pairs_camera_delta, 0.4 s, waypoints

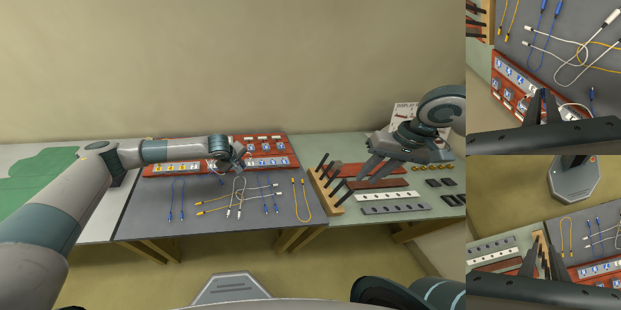R 438 76 510, 0 69 73, -94 -26 24, 26. L 44 52 740, 36 31 88, -68 73 2, 11. Base. Camera 686, 0 -69 -73

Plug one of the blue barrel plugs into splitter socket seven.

R: position x=+0 y=+0 z=+0 rotation rx=+0.0 ry=+0.0 rz=+0.0 | L: position x=+75 y=-42 z=+28 rotation rx=+18.4 ry=-9.1 rz=+25.9 grip=-11 | base forward=+0 left=+0 turn_left=+0.0
